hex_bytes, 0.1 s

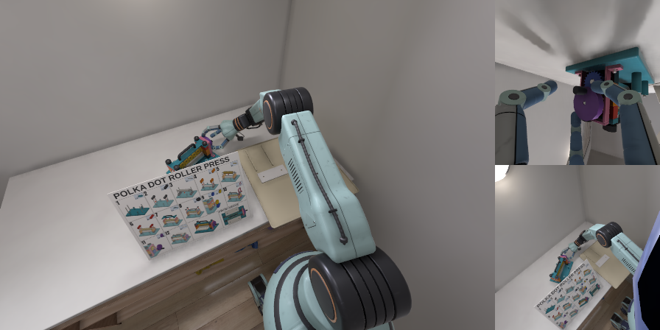R -177 660 622, -85 52 -6, -14 -34 -93, 61, tips 0 -43 146, 31 14 148, -34 16 147. Base. Head -26 54. Camera 732, 0 81 58, 100 0 0

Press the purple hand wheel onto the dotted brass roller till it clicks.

7FF7F47F6800800800ADC800800800800800800800800800800800800800800
